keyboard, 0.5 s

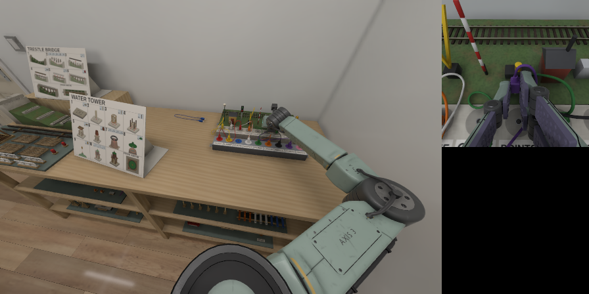R 256 462 678, 13 63 76, 99 0 -17, 11. Base. Camera 536, 0 68 73, 100 0 0

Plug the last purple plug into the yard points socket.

> a4 r24 s35 x11
